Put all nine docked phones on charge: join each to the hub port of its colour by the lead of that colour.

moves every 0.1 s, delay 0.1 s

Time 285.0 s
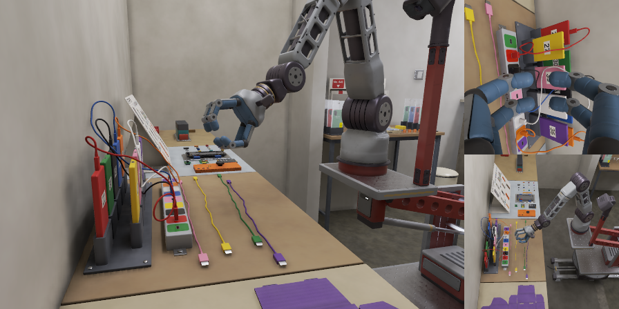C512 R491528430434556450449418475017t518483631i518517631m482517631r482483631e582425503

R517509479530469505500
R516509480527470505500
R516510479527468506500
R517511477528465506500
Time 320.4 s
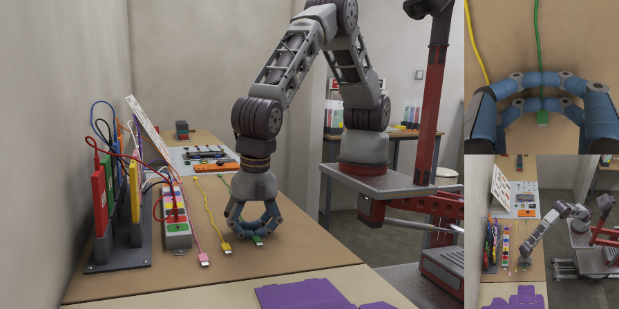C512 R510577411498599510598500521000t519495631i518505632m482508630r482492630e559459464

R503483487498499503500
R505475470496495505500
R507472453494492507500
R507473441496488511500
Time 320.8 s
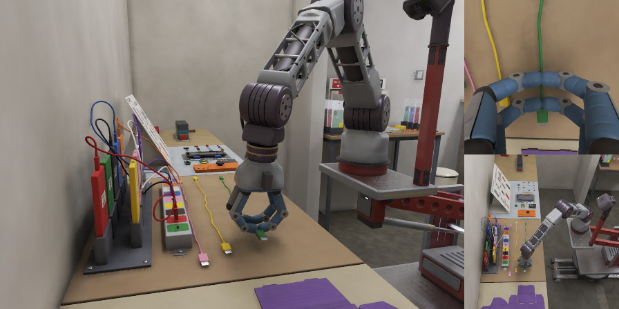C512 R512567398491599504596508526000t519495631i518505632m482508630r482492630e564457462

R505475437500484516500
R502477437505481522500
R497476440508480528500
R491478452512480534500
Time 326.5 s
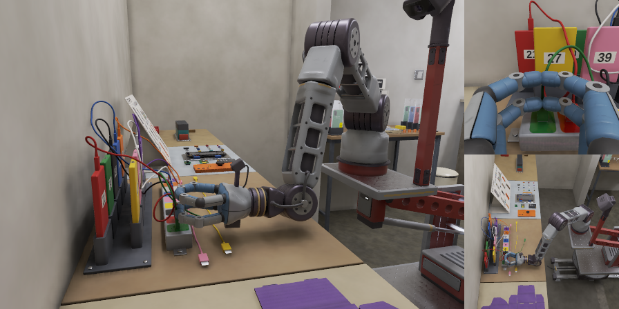C512 R471555400403492477477500597000t519494631i518505631m482508630r482493630e557477451

Rt499489499i500512499m500509500r500490500
Rt500491501m500511501r500489501
Rm500509501r500493501
Rr500498501
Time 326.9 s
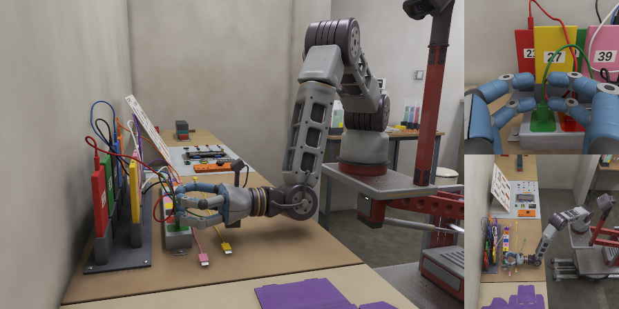C512 R471555400403493477477500597017t519483631i518516630m482518630r482482630e557477452

R500500500m500501500
Rr500501500
hold
R507498502501499499500m500498501
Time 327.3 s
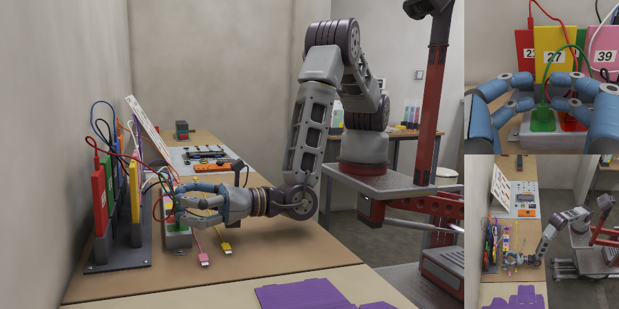C512 R471555400403493477477500597018t519482631i518517630m482519630r482482631e557477452

R517495505502498498500
R530487512496501494500m500498500
R539480520487505489500
R537478525476512485500
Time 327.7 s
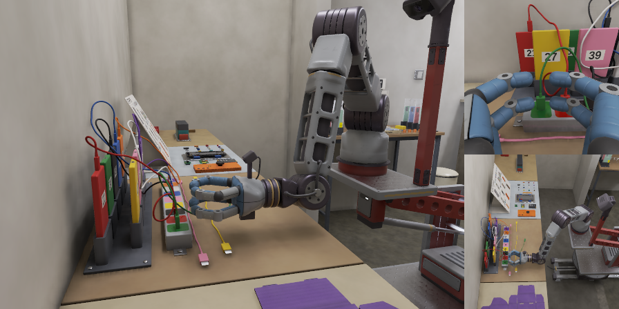C512 R483551405402500479479509597018t519482631i518517630m482517631r482482631e565466454

R527482526466520482500
R518486524460524483500
R512489523458526485500
R508492523458528487500
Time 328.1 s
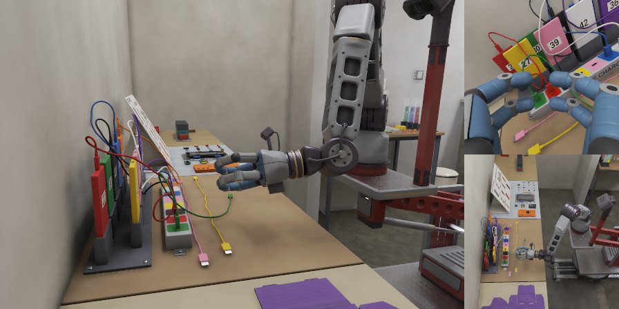C512 R492545417402520504515560578018t519483631i518517630m482517631r482482631e575453459

R507493522458529488500
R505495520458530490500
R503496520460531492500
R502498519461532493500
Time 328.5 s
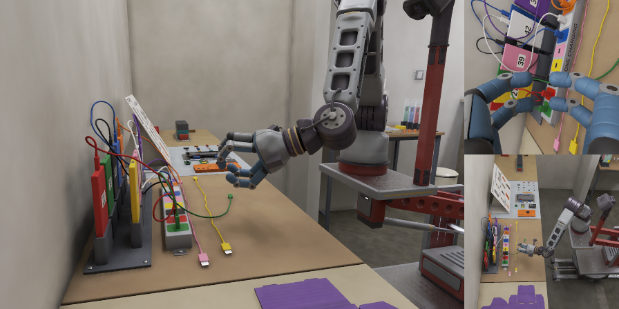C512 R494544426412541523546585524018t519483631i518517630m482517631r482482631e578447465

R502498520462533493500
R501499520463534494500
R501500520464535494500
R500502519465537495500
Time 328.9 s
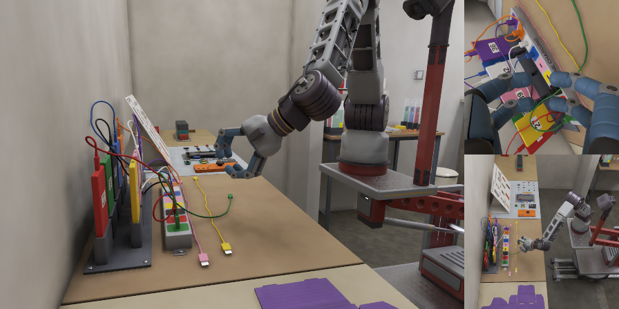C512 R495544435434568531545570444018t519483631i518517630m482517631r482482631e576440475

R500503519467538495500
R500504519469539495500
R500505519470540495500
R499506518471542495500
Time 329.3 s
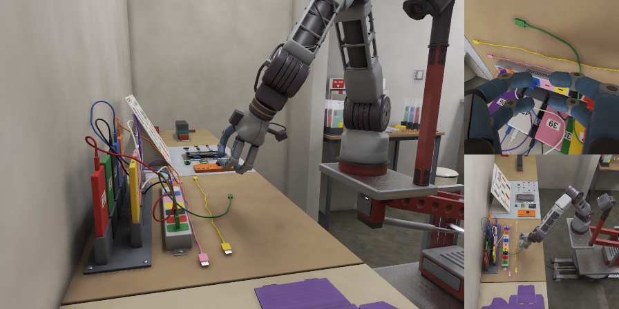C512 R496546443457587526502530404018t519483631i518517630m482517631r482482631e572436484

R499508518473543495500
R499510518475544495500
R499511518477544494500
R499513517479545493500
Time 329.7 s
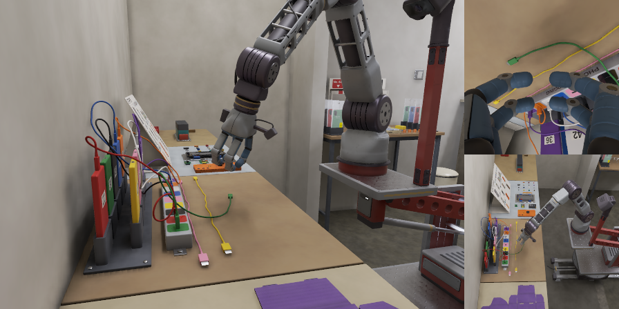C512 R496551450477597512442496418018t519483631i518517630m482517631r482482631e568434493

R500516516480546493500
R500520515482546492500
R500523514484546491500
R499528511488540491500
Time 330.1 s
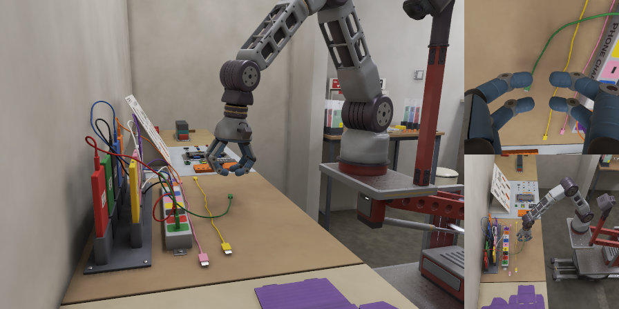C512 R496557456490599497406490468018t519483631i518517630m482517631r482482631e564435497

R499531509492530491500
R500528505496518493500
R500520502499507496500
R500511500
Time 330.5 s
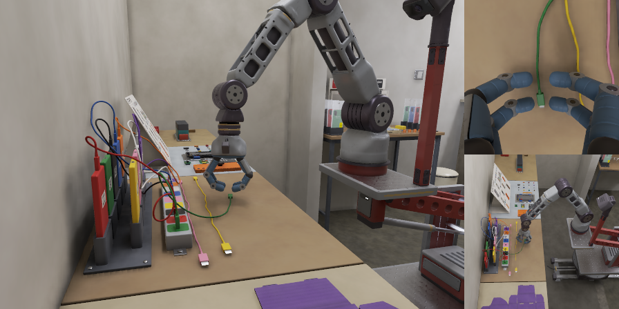C512 R496570458500599489400500507018t519483631i518517630m482517631r482482631e554441498

hold
hold
R501500500501497500500
R503502499501494500500
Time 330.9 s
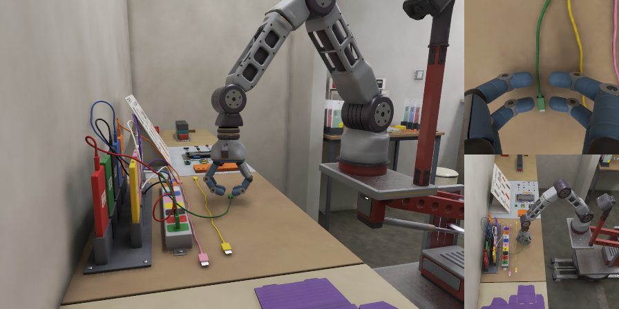C512 R496571458500599490400501506018t519483631i518517630m482517631r482482631e553441497

R504505499500492500500
R504507499500493501500
R502509500500495501500
R501509500
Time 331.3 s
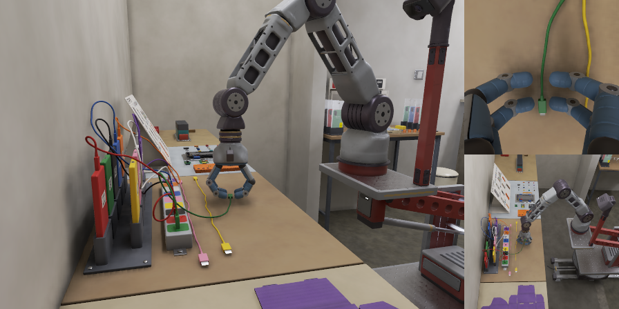C512 R498574458500599490400500496018t519483631i518517630m482517631r482482631e552442496

R500508500
R500506500
hold
hold
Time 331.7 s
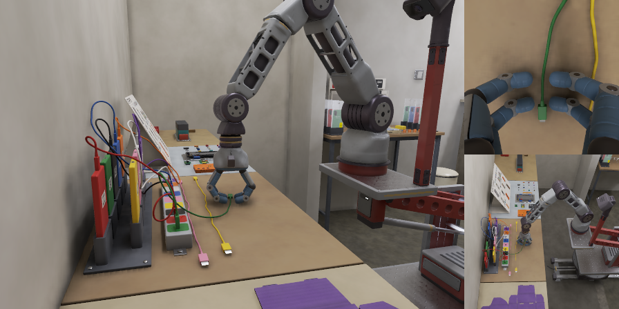C512 R497577458500599490400500495018t519483631i518517630m482517630r482483630e551443495

Rt500502500i500499500m500498500r500502500
Rt500505500i500495500m500495500r500505500
hold
Rt500504500i500495500m500495500r500505500
Rt500503500i500495500m500495500r500505500
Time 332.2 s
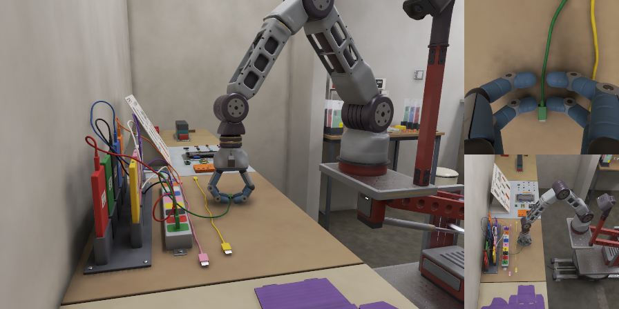C512 R497577458500599490400500495009t519487631i518513630m482512630r482487630e551443495

Rt500503500i500495500m500495500r500505500
Rt500504500i500495500m500495500r500505500
Rt500504500i500495500m500495500r500505500
Rt500504500i500495500m500499500r500501500
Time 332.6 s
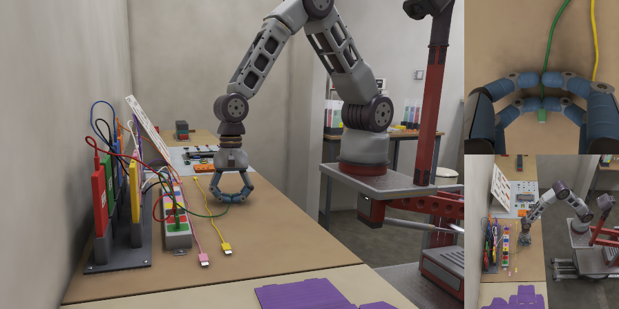C512 R497577458500599490400500495001t519491631i518508630m482508631r482491631e551443495

Rt500504500i500495501m500500499r500500499
Rt500505499i500495500r500500499
Rt500506499i500494499
Rt500506499
Rt500502498i500497498m500499500r500501500
Rt500505495i500492495m500495497r500506497
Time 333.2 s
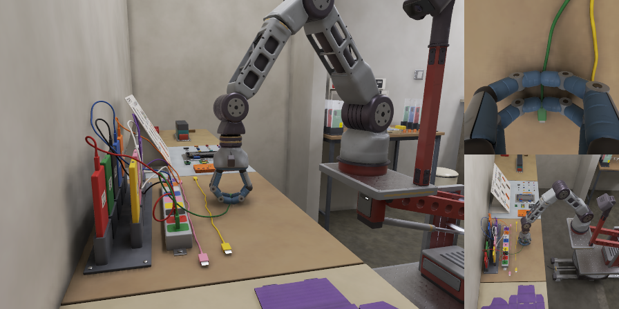C512 R497576458500599490400500495000t519494633i518506632m482508630r482491631e551443496

Rm500494497
Ri500491495r500506497
Rt500506496
Ri500490495m500493497r500507497
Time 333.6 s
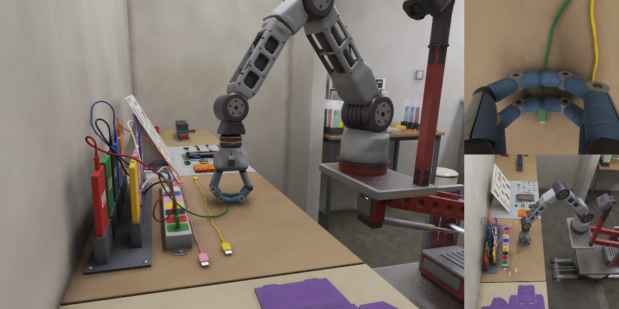C512 R497577458500599490400500495000t519494632i518505632m482508630r482492630e551443496

Rt500507496i500490494m500492496r500507496
Ri500489494r500508496
Rt499508495i500488493m500491495r500509495
Ri500487492m500490494r500510494
Rt500509494m500489494
Ri500486491m500489493r500511493
Rt500510494i500485491m500488493r500512493
Rt500510493i500485490m500487492r500513492
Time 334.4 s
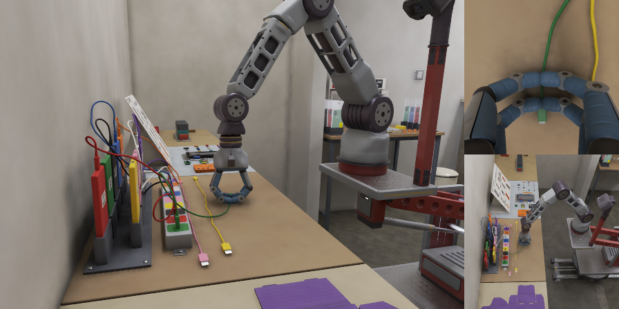C512 R497577458500600490400500495000t519495632i518505631m482507630r482492630e551443495

Rt500511492i500484489
Ri500483489m500486491r500514491
R500499499
R500491498499500501500
R500478495497500504500
R500460489494503510500
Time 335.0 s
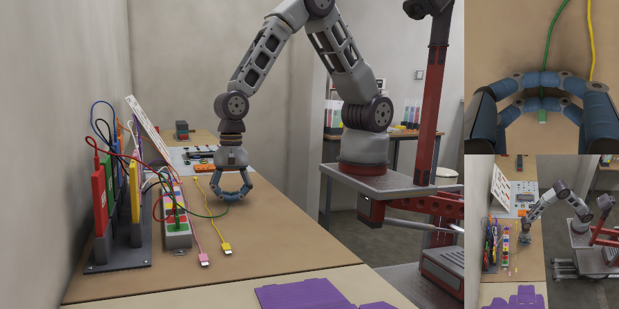C512 R497572457498599488400497496000t519495631i518505631m482507630r482492630e554441497

R498446483490507515500
R494439477484513520500
R490441474480517522500
R487447473479518521500
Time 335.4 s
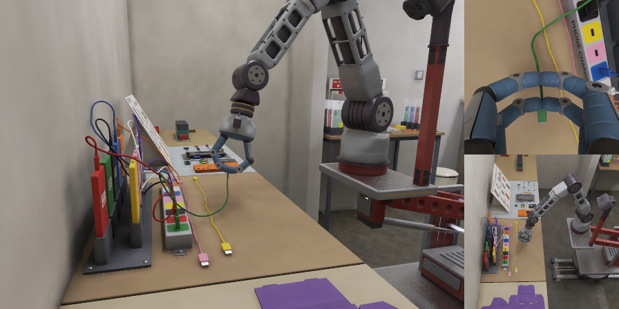C512 R494547447468590470406472517000t519495631i518505631m482507630r482492630e573428504

R483454475479518519500
R479459474478518518500
R475460472476518518500
R470462470474518518500
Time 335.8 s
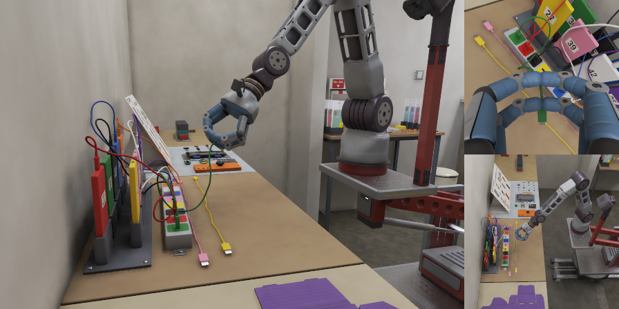C512 R486530438440569459421460548000t519495631i518505631m482507630r482492630e580425506

R463464468471519519500
R455469467470519519500
R448475466470518519500
R443483467471517519500
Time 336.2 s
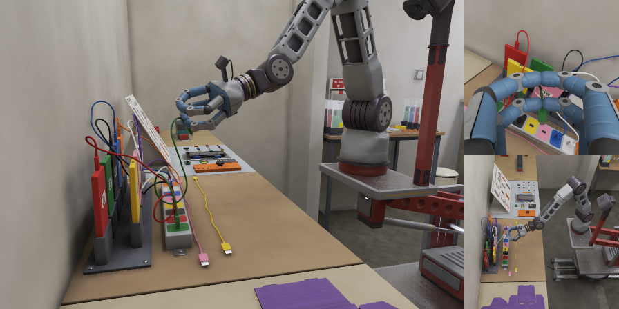C512 R466513422413526459453474584000t519495631i518505631m482507630r482492630e571432494

R439495469473516519500
R440505473477513517500
R448515480484509513500
R460518487490505508500
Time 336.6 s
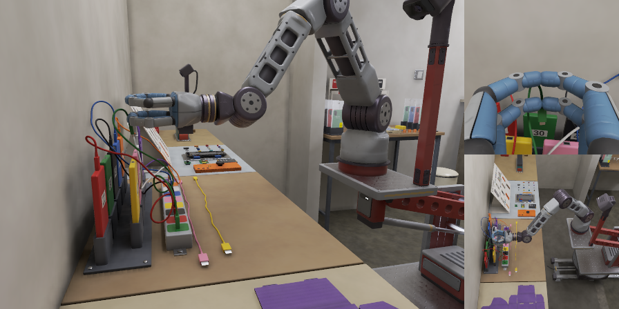C512 R443512412404496473473495596000t519495631i518505631m482507630r482492630e557448479

R476518492496502504500
R489513496
R496507499
R498503500500500500500
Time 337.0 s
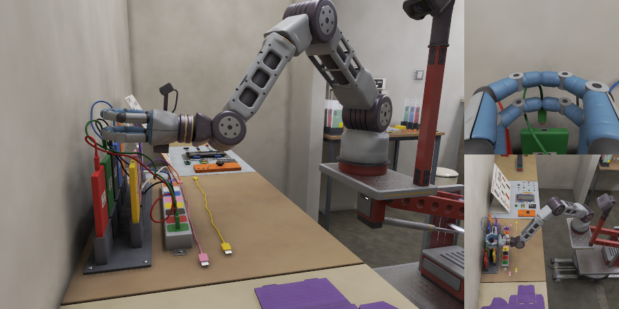C512 R435517409403489476476500597000t519495631i518505631m482507630r482492630e548462472

hold
hold
hold
R503503502499500504500
R505505503498500507500
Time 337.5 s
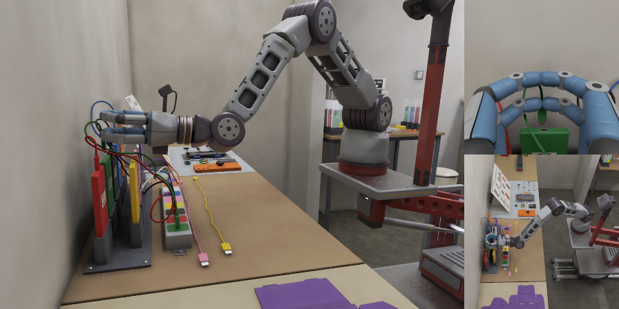C512 R434518409403489476476500597000t519495631i518505631m482507630r482492630e547463472

R503507502499500505500
R501503501
R499504501500500501500
R499503500
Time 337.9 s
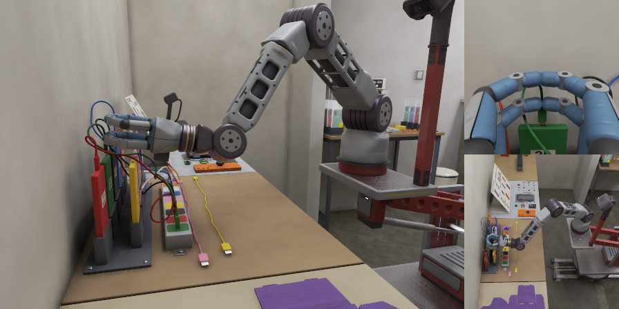C512 R436520410404482477476500597000t519495631i518505631m482507630r482492630e545466470

R498503500
R499502500
R499503500
R500503500
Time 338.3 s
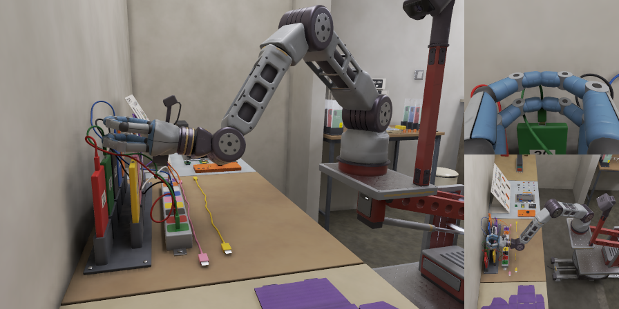C512 R435521410404482477476500597000t519495631i518505631m482507630r482492630e545467470

R500503500
hold
hold
R500503500
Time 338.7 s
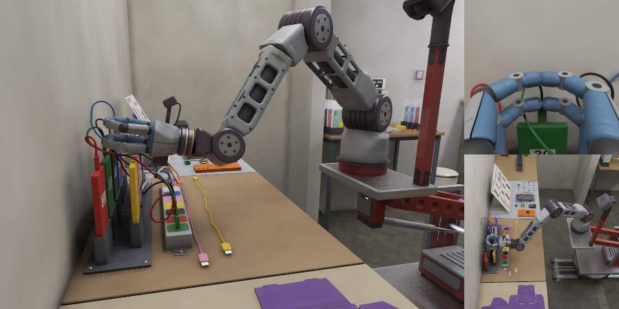C512 R435521410404482477476500597000t519495631i518505631m482507630r482492630e545467470

R500504500
R500505500
R500507500
R500509500
R500511500
